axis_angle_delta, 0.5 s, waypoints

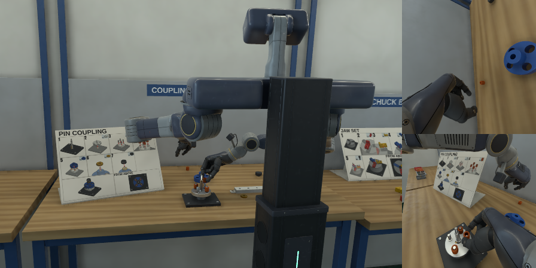R 383 106 91, -32 51 -80, 82 57 4, 5, tips 15 32 124, 16 59 125, 7 45 63, -10 43 56, -22 42 51. L 700 150 111, 47 32 -82, -55 83 0, 15, tips 15 -26 125, 16 -68 125, 6 -44 74, -10 -40 66, -22 -39 59. Base. Camera -901 463 548, 95 -24 -20, -24 -97 3

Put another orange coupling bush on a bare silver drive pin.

right position: 0.0 -0.1 -1.0; rotation: -0.42 0.60 -0.68 0.1; gripper: 0.0; thumb: 0.1 0.8 -0.2; index: 0.1 -0.9 -0.3; middle: 0.0 0.0 0.0; ring: 0.0 0.0 0.0; little: 0.0 0.0 0.0
left gripper: 1.5; thumb: 0.0 0.0 0.0; index: 0.0 0.0 0.0; middle: 0.0 0.0 0.0; ring: 0.0 0.0 0.0; little: 0.1 0.0 0.0
base: 0.0 0.0 0.0
